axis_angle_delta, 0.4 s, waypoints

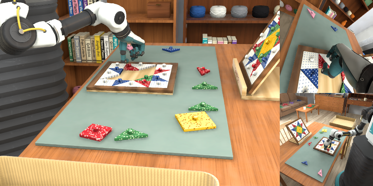R 357 -273 39, 0 0 -100, 91 41 0, 11, tips 18 29 106, 18 66 108, 6 44 73, -10 41 65, -22 39 57. Base. Camera -206 -1314 414, 46 80 -39, 86 -51 -3

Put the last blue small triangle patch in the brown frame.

position: 13.8 6.1 1.4; rotation: -0.01 0.02 -1.00 4.7; gripper: 1.1; thumb: 0.0 0.0 0.0; index: 0.0 0.0 0.0; middle: 0.0 0.0 0.0; ring: 0.0 -0.1 0.2; little: 0.1 0.0 0.3
base: 0.0 0.0 0.0
